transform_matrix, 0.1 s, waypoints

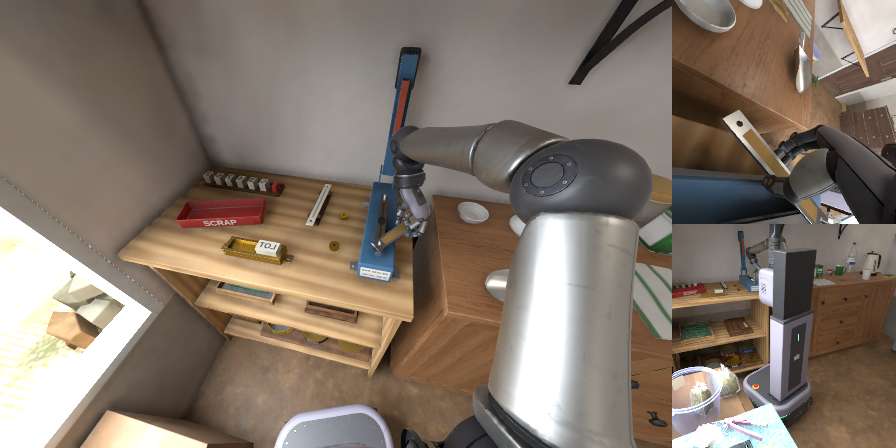R 495 -229 872, 8 27 -96, -80 -55 -22, 22, tips 13 22 104, 20 57 105, 5 56 105, -8 36 47. Base. Head -7 46. Camera 131 -11 1282, 69 -8 -72, -12 -99 0
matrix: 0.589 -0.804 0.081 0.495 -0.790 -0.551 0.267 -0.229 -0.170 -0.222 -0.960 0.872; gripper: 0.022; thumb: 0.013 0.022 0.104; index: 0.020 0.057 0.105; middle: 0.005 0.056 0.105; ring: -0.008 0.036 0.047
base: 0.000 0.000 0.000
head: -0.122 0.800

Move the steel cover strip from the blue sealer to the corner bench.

matrix: 0.792 -0.608 0.059 0.515 -0.608 -0.794 -0.013 -0.208 0.055 -0.025 -0.998 0.893; gripper: 0.007; thumb: 0.014 0.032 0.101; index: 0.020 0.051 0.104; middle: 0.005 0.052 0.104; ring: -0.008 0.035 0.048
head: -0.136 0.797
